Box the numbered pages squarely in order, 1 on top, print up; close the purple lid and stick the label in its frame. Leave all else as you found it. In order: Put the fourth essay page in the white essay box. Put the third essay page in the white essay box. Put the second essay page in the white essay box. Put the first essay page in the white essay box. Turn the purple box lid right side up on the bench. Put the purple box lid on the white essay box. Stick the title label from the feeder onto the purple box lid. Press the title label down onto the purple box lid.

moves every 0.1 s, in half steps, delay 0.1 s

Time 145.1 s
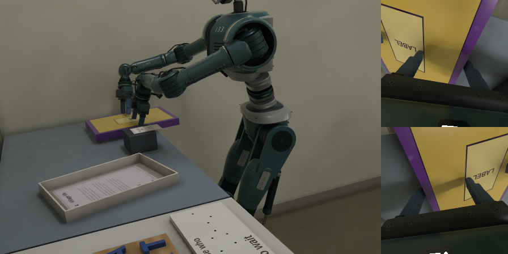C517 R410632760495593463543469415087e484571799 L429632715468592522531533411087e477576634

R502418487 L501416509
R502414487 L501410509
R503420489 L501416509
R503438489 L499434510
R503456489 L499454510
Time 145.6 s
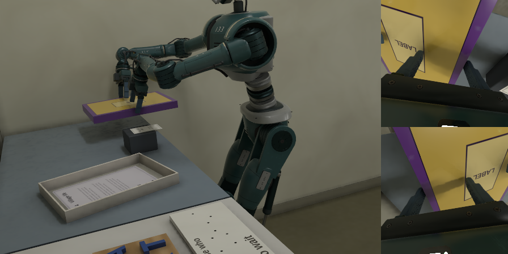C517 R410612760495593463543469415087e484565801 L429611715468592523531533411087e474567632

R505478488 L499476510
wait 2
R502498487
hold
B500501500
B500502501
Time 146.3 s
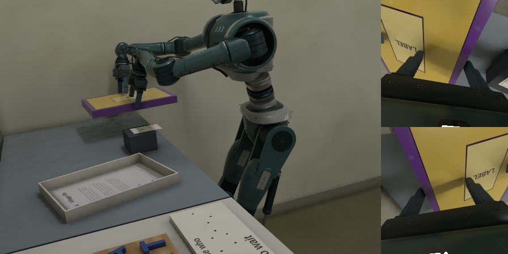C517 R410608760495593463543469415087e484563801 L429607715468592522531533411087e474564632

B501504502
B501505502
B502507503
B502508503
B502509504
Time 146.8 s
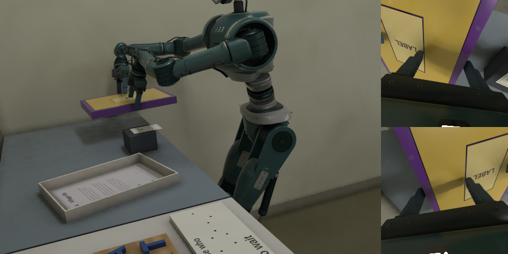C517 R409607756495593463543468416087e483563798 L429607710468592522532533411087e474564628

B502509504
B502510504
B502510504
B502510504
B502510504
